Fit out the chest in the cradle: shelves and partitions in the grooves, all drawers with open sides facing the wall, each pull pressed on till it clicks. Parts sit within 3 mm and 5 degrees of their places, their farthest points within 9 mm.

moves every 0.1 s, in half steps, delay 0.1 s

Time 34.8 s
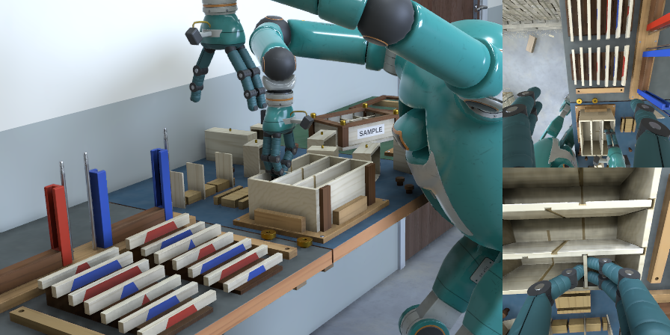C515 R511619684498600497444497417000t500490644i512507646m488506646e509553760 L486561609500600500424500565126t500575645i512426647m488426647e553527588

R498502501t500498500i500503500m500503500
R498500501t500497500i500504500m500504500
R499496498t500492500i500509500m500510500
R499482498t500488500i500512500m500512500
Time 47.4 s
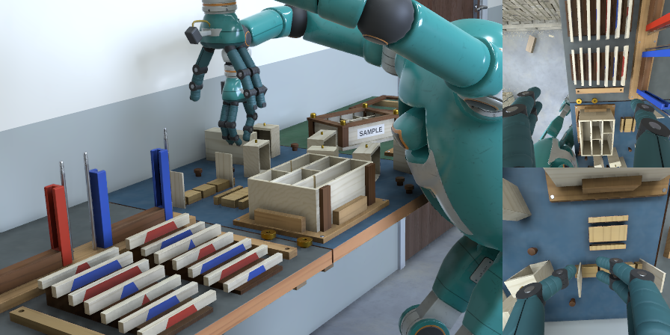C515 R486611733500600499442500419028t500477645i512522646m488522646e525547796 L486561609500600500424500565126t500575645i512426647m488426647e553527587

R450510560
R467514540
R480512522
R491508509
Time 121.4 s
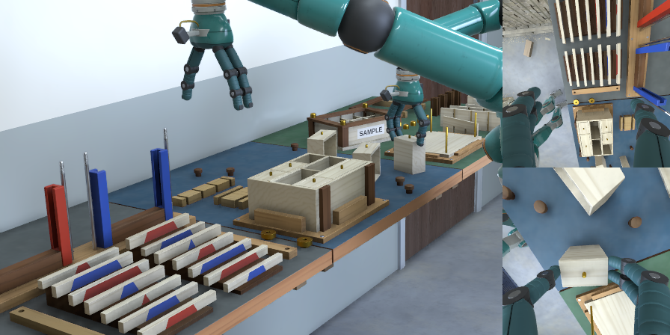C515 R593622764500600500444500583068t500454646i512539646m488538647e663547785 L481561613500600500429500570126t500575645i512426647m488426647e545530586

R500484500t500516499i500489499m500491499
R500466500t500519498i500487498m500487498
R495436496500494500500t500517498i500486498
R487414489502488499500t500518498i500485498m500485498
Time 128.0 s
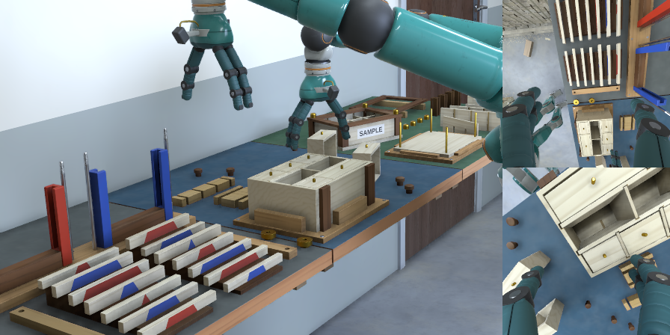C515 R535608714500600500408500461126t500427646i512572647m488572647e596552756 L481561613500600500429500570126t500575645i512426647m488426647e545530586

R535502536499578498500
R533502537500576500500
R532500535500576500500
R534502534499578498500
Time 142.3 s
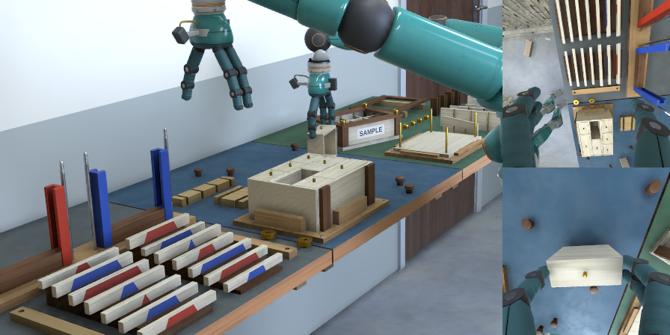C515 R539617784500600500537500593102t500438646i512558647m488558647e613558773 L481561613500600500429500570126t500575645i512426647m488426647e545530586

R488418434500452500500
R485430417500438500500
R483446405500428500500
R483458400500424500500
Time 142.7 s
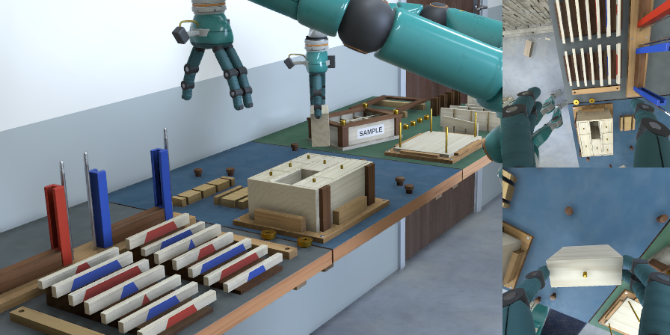C515 R537601769500600500499500600102t500438646i512558647m488557647e612550770 L481561613500600500429500570126t500575645i512426647m488426647e545530586

R482466398500424500500e472480472
R481472397500424500500e469478467
R480478398500424500500e465484464
R480484398500424500500e461492462
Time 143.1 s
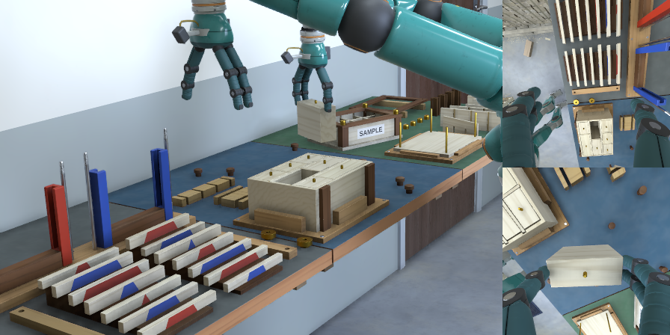C515 R533594747500600500445500584102t500438646i512558647m488557647e606546764 L481561613500600500429499570126t500575645i512426647m488426647e545529586

R482488398500424500500
R481484397500424500500
R482492398500424500500
R481494399500424500500
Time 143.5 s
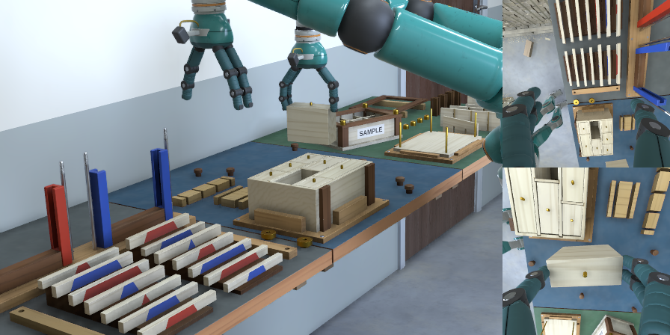C515 R529591725500600501409500541102t500438646i512558647m488557647e598545755 L481561613500600500429500570126t500575645i512426647m488426647e545530586

R481496399500424500500
R481498397500424500500
R481500397500424500500e463496427
R481502399500424500500e469494424
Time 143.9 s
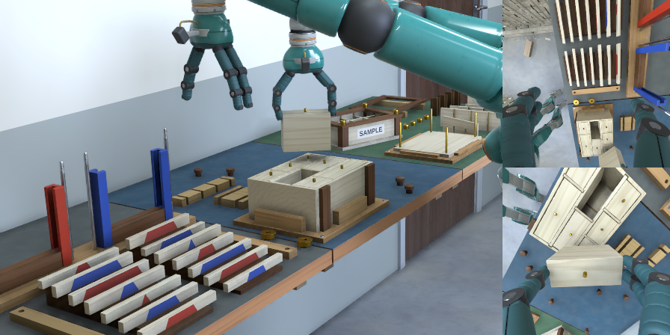C515 R525591703500600501401500486102t500438646i512558647m488557647e589545742 L481561613500600500429500570126t500575645i512426647m488426647e545530586

R481504399500424500500
R481512401500426500500
R484508411498434501500
R488512427500444500500
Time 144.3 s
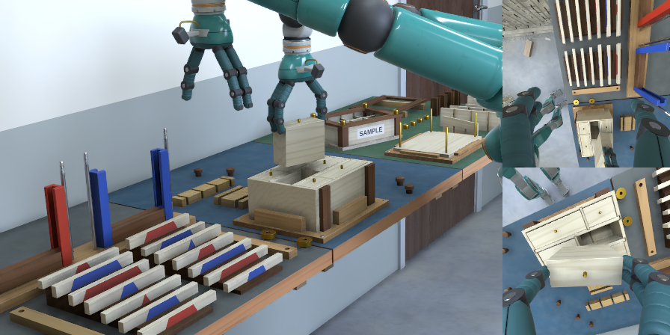C515 R521592681500600501423501436102t500438646i512558647m488557647e582545724 L481561613500600500429500570126t500575645i512426647m488426647e545530586

R490512451500462500500
R494512472500478500500
R498506488498490501500
hold
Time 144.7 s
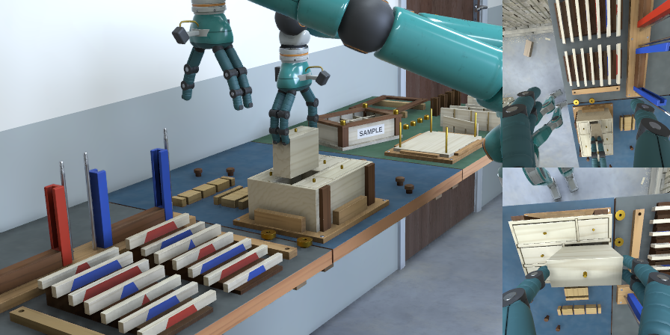C515 R519594672500600501441501419102t500438646i512558647m488557647e580547713 L481561613500600500429500570126t500575645i512426647m488426647e545530586

R500500500
R500500500500500500500
hold
R500500500
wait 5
R500502500
R497506499501500497500
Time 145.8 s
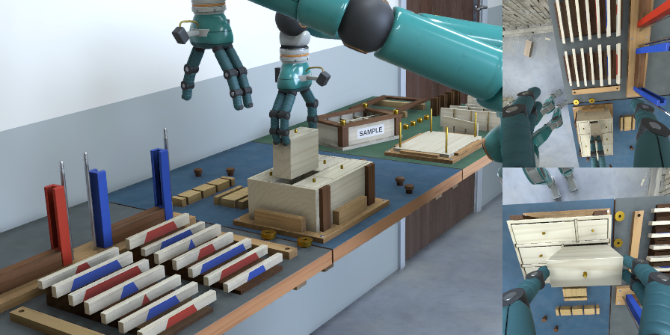C515 R519594672500600501442500419102t500438646i512558647m488557647e580547713 L481561613500600500429500570126t500575645i512426647m488426647e545530586

R497510499500500496500
R499508498501500497500
R501508502
R501510502
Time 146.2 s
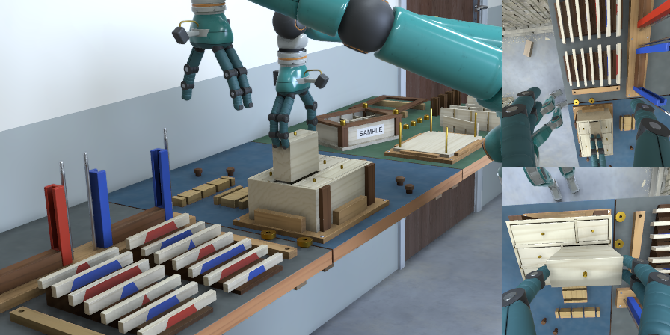C515 R519596671502600501442502419102t500438646i512558647m488557647e580548711 L481561613500600500429500570126t500575645i512426647m488426647e545530586

R500512500
R500512500
R500510500
hold
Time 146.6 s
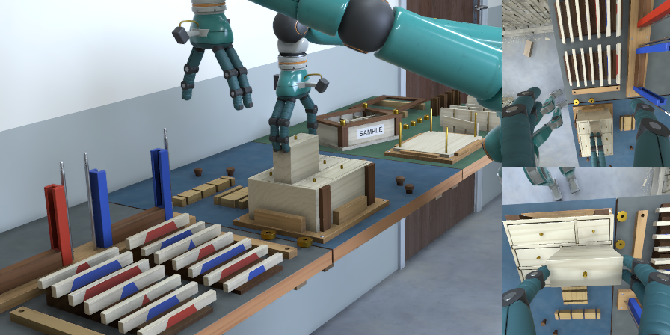C515 R519598671502600501442502419102t500438646i512558647m488557647e580550712 L481561613500600500429500570126t500575645i512426647m488426647e545530586

hold
R500516500
R500534500
R498550501e498520508
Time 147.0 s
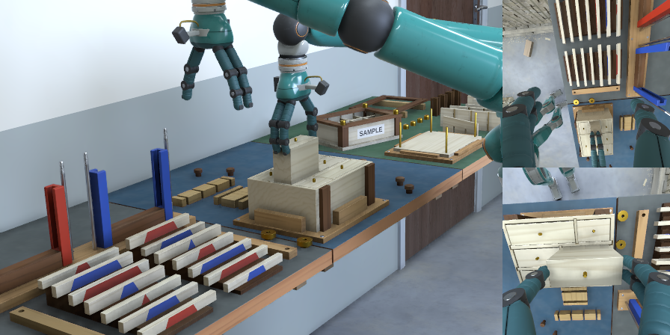C515 R519600671502600501442502419102t500438646i512558647m488557647e579551712 L481561613500600500429499570126t500575645i512426647m488426647e545530586

R499554503
R501548502
R500538500
R498524501
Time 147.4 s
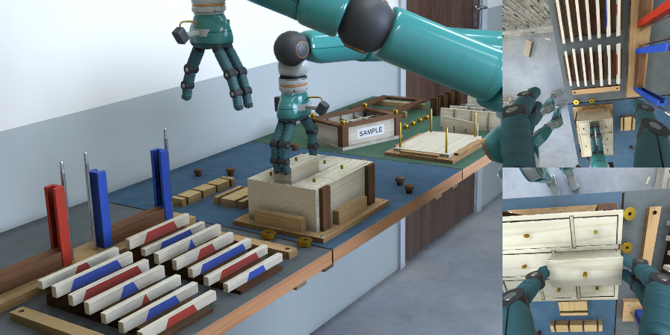C515 R519611672502600501442502418102t500438646i512558647m488558647e579556714 L481561613500600500429500570126t500575645i512426647m488426647e545530586

R498516501
hold
hold
hold
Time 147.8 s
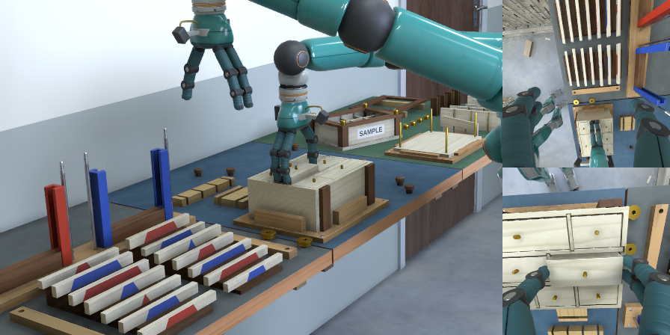C515 R519614672502600501442502418102t500438646i512558647m488557647e579558714 L481561613500600500429499570126t500575645i512426647m488426647e545530586

hold
Rt500509501i500493501m500491501
R500502500t500499500i500500501m500500501
Rt500499500i500502500m500502500
Rt500498500i500503500m500503500
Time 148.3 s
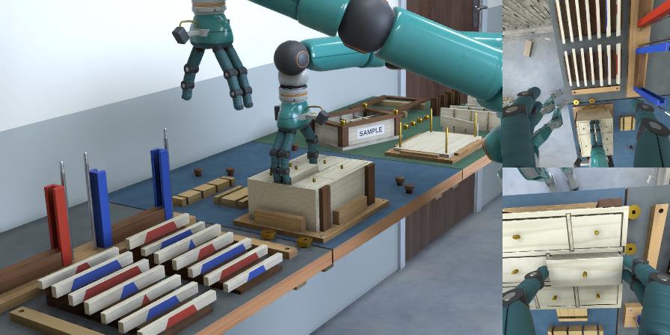C515 R519615672502600501442502418105t500437645i512559647m488559647e579558714 L481561613500600500429500570126t500575645i512426647m488426647e545530586

R500494500t500497500i500503500m500503500
R500488500t500493500i500507500m500508500
R500480500t500495500
R500478500t500498500i500504500
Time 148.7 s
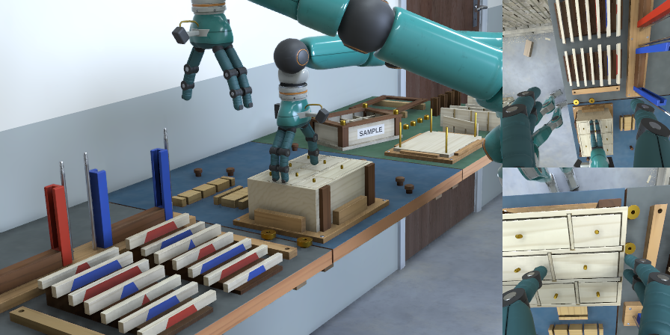C515 R519613672502600501442502418117t500431645i512565647m488565647e579557714 L481561613500600500429500570126t500575645i512426647m488426647e545530586

R500478500i500502500
R500482500
hold
hold
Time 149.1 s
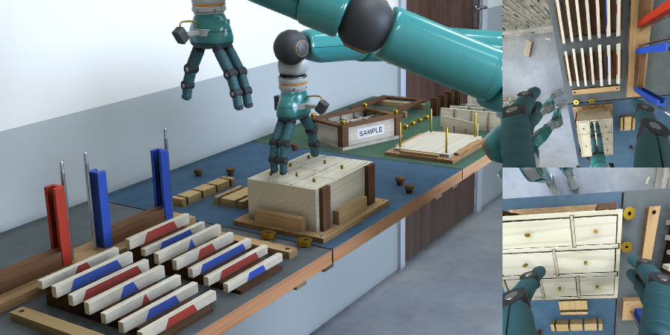C515 R519609672502600501442502419120t500431645i512568647m488568647e579555714 L481561613500600500429500570126t500575645i512426647m488426647e545530586

hold
R510498506t500510500i500493500m500492500
R523496513t500513500i500489500m500488500
R535492524t500511500i500489500m500489500
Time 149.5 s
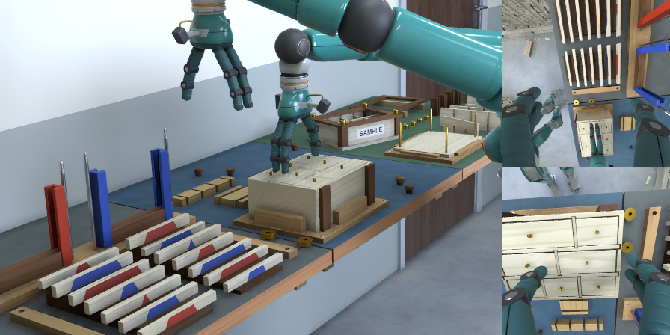C515 R520608673502600501442502419110t500436646i512564647m488563647e579555715 L481561613500600500429500570126t500575645i512426647m488426647e545530586

R546492532498498501500t500506500i500490500m500489500e515492571
R557492540499498503500t500504500i500489500m500488500e524488584
R564492543t500504500i500489500m500489500
R567492546t500506500i500489500m500489500
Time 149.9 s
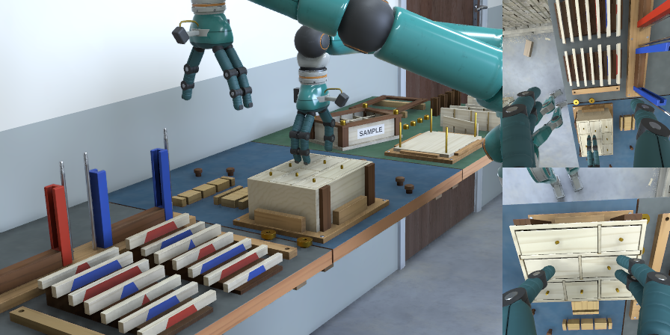C515 R531607680500600501443500418087t500445646i512550647m488549647e582553730 L481561613500600500429499570126t500575645i512426647m488426647e545530586

R569494545500498500500t500508500i500489500m500488500
R569494545t500509500i500489500m500488500
R569496545499498498500t500509500i500488500m500489500
R569500545499498498500t500508500i500495500m500495500
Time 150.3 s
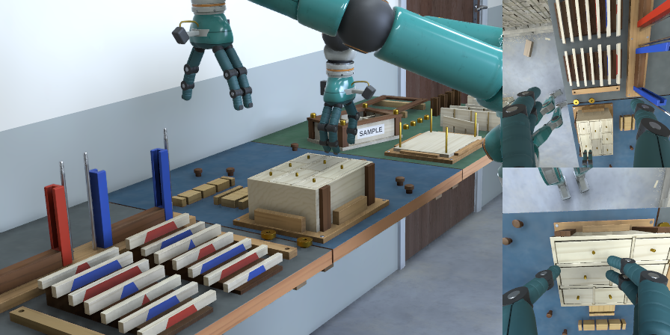C515 R545605689499600500444500417064t500455646i512537647m488535647e590553747 L481561613500600500429500570126t500575645i512426647m488426647e545530586

R567504546t500510500i500495500m500496500e544496558
R567508546501498497500t500501500i500498500m500498500e548496556
R569508545t500504499i500493499m500495499e551496554
R566512544500498500500t500504500i500498500m500499500
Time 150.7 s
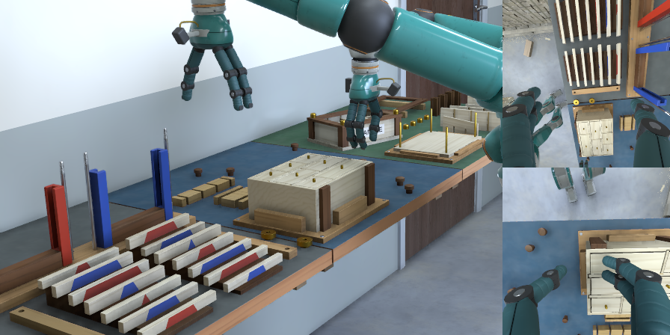C515 R560606699500600500445500417051t500462646i512531647m488530647e600552760 L481561613500600500429499570126t500575645i512426647m488426647e545530586

R566520544t500505500
R564524543t500505500i500502500
R563530541m500501500
R556542538502498499500
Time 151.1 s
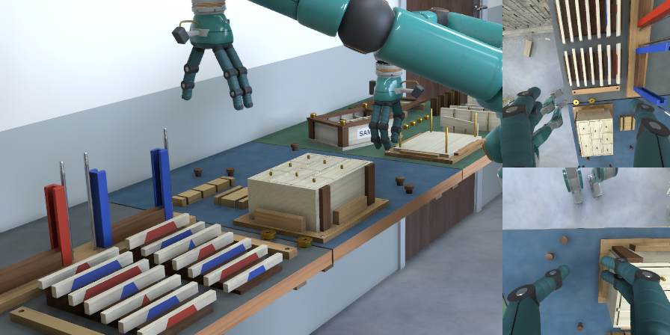C515 R574610708499600500445499416044t500468645i512530647m488529647e612553771 L481561613500600500429499570126t500575645i512426647m488426647e545530586

R549550533
R538554525
R528554519
R518550513
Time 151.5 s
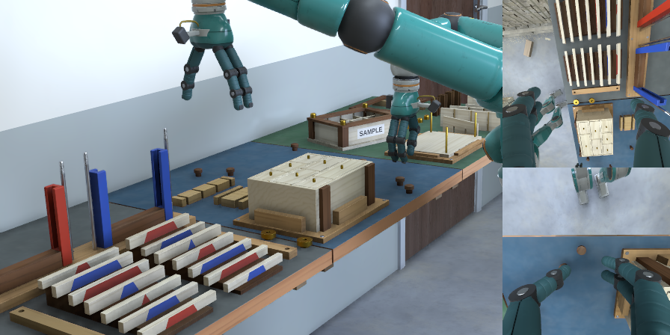C515 R584621715500600500446500416044t500469645i512530647m488530647e623557778 L481561613500600500429499570126t500575645i512426647m488426647e545530586

R511542508
R505530504
R501520502
R500510500
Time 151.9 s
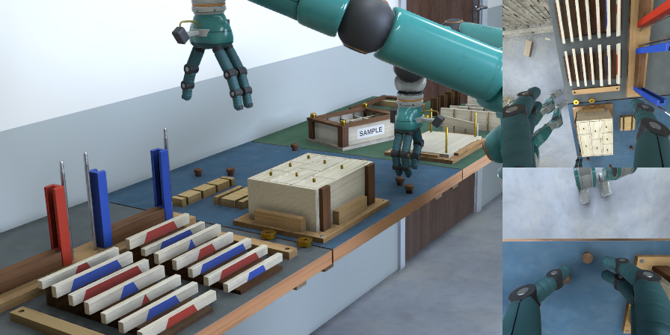C515 R586629716500600500446500416044t500469645i512530647m488530647e625561780 L481561613500600500429500570126t500575645i512426647m488426647e545530586

R500504500
hold
R500500500
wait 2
R502510499t500505500i500495500m500495500e500498500
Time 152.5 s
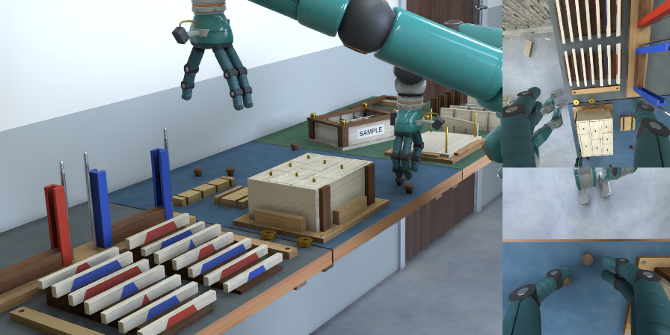C515 R586630716500600500446500416044t500469645i512530647m488530647e625562780 L481561613500600500429500570126t500575645i512426647m488426647e545530586

R504520498
R502532499t500505500i500495500m500495500
R500540500t500505500i500495500m500495500
R498532501t500505500i500495500m500495500
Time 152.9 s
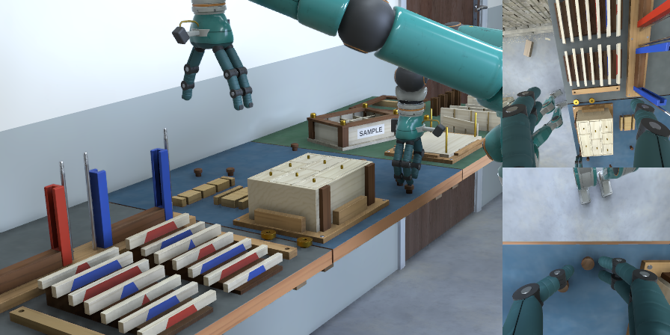C515 R587635716500600500446500416034t500474645i512525647m488525647e625564780 L481561613500600500429500570126t500575645i512426647m488426647e545530586

R500520500t500505500i500495500m500495500
Rt500505500i500495500m500495500
Rt500505500i500495500m500495500
R500500500t500505500i500495500m500495500
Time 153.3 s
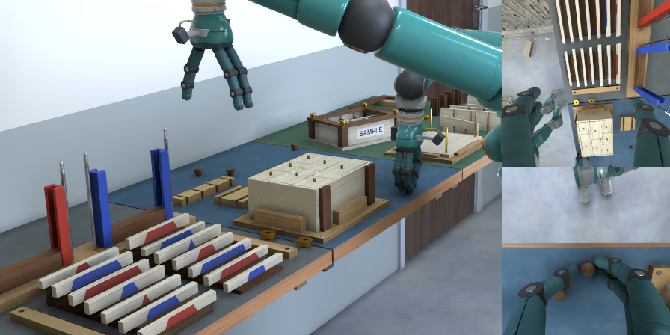C515 R587639716500600500446500416021t500480645i512519647m488519647e624567779 L481561613500600500429500570126t500575645i512426647m488426647e545530586

Rt500505500i500495500m500495500
Rt500505500i500495500m500495500
Rt500499500i500497500m500499500
Rt500506498i500495498m500494498
R500498500t500514494i500490496m500489496
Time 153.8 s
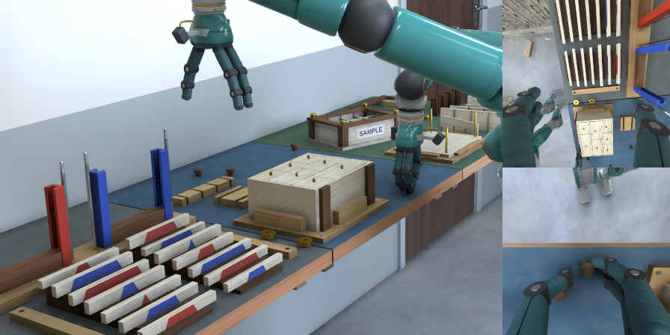C515 R587638716500600500446500416014t500484646i512515647m488515647e624566779 L481561613500600500429499570126t500575645i512426647m488426647e545530586

R500486500t500519491i500487494m500486494
R496466497500496500500i500487494
R485438492499488498500t500518492i500486494m500485494
R468418487499476498500
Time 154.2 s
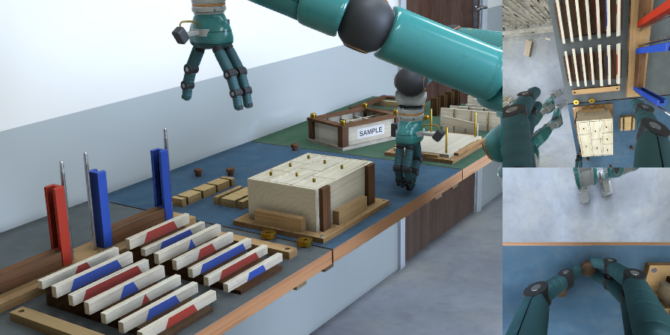C515 R587635716500600500447500415011t500486645i512514646m488514647e624565779 L481561613500600500429500570126t500575645i512426647m488426647e545530586

R448416478499462498500
R431424473499450498500
R419436466499440498500e437474459
R411448464497434499500
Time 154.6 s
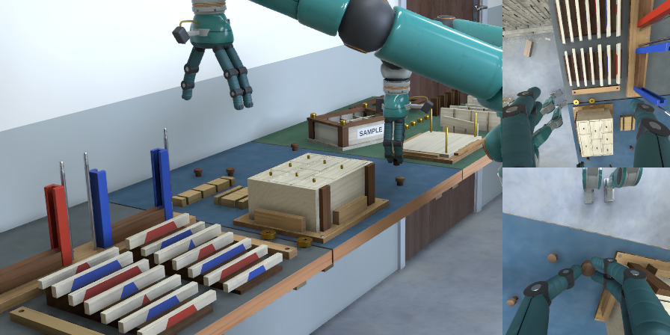C515 R576618712501600500471500404011t500486645i512514646m488514647e617558775 L481561613500600500429500570126t500575645i512426647m488426647e545530586

R405460462498430501500
R403468463498428501500
R402474461498428501500
R405482462498430501500
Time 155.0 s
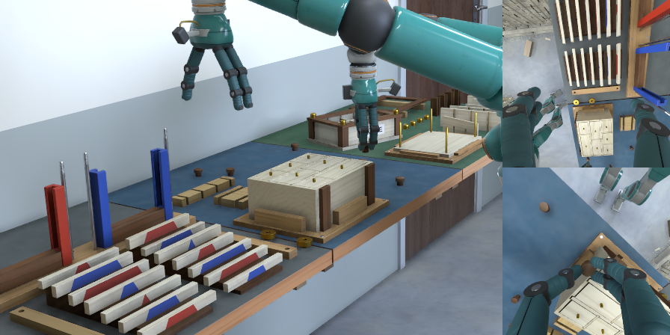C515 R556609704502600499520499402011t500486645i512514646m488514647e602556763 L481561613500600500429500570126t500575645i512426647m488426647e545529586

R414492466498438501500
R430502474498448501500
R455508483498466501500
R477512492499482503500
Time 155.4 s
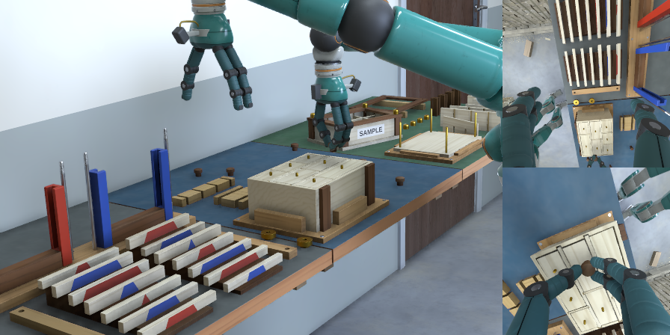C515 R538607697503600498561497421011t500486645i512514646m488514647e591557749 L481561613500600500429500570126t500575645i512426647m488426647e545529586

R492508498
hold
hold
hold
hold
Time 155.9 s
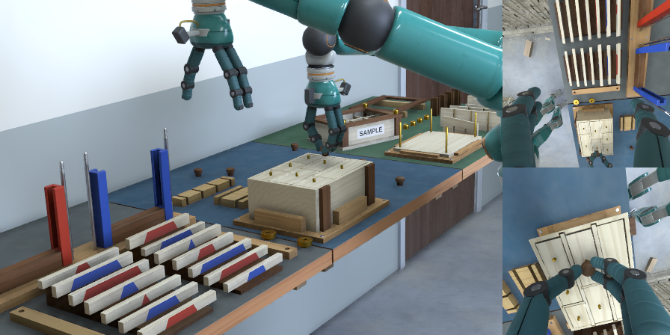C515 R535609696502600498568497426011t500486645i512514646m488514647e589558746 L481561613500600500429500570126t500575645i512426647m488426647e545529586

R498504501e500492500
R498508501499500503500e503498505
R498508501496500505500e506504511
R498508501
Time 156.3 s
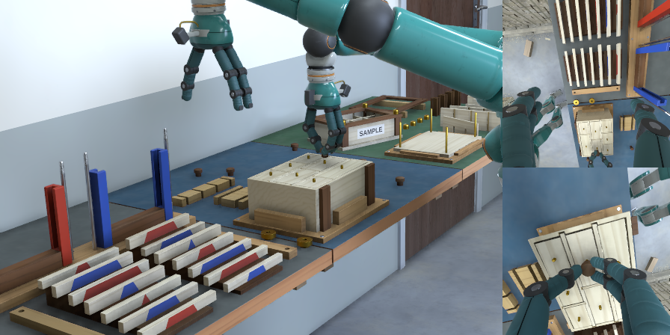C515 R535610696501600498568498426011t500486645i512514646m488514647e589557747 L481561613500600500429500570126t500575645i512426647m488426647e545530586

R499508503
R500510500
R500512500
R500510500
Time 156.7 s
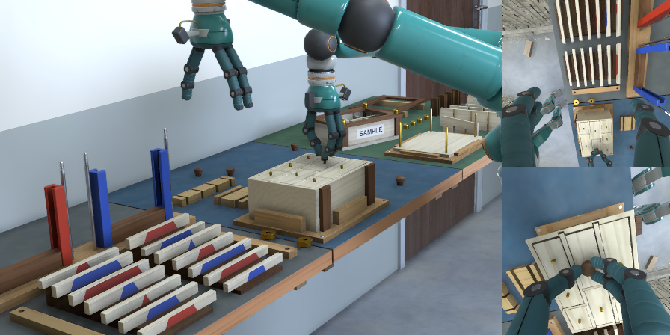C515 R535611696500600496568497426011t500486645i512514646m488514647e590558748 L481561613500600500429500570126t500575645i512426647m488426647e545530586

hold
hold
R500504500
R500508500t500525487i500479491m500479490
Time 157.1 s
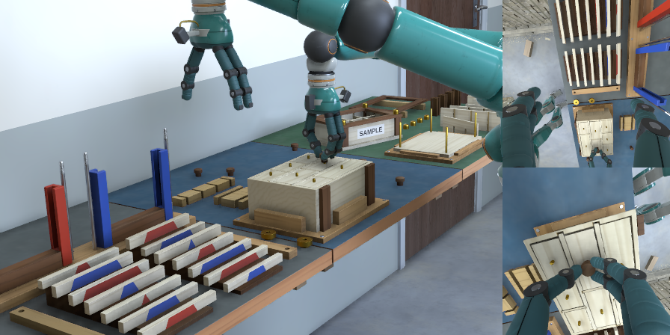C515 R535612696500600496568497426011t500486645i512514646m488514647e590559748 L481561613500600500429500570126t500575645i512426647m488426647e545530586

R500510500t500528484i500476489m500476488
R500512500t500528484
R500516500t500528484
R500516500
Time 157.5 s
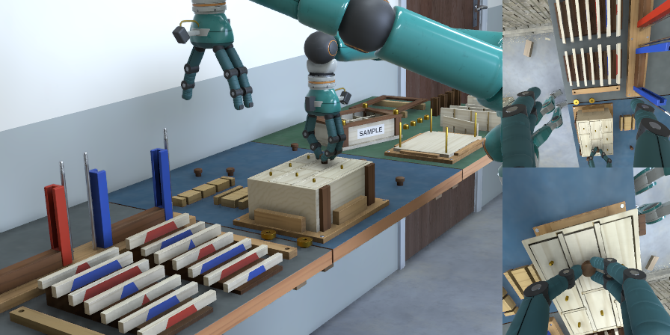C515 R535613696500600496568497426009t500487644i512514646m488513646e590560748 L481561613500600500429499570126t500575645i512426647m488426647e545529586

R498516501
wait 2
R500508500t500521489i500481492m500482492
R500502500t500508497i500493498m500493498
R500500500t500499500i500501500m500501500
Rt500498500i500502500m500502500
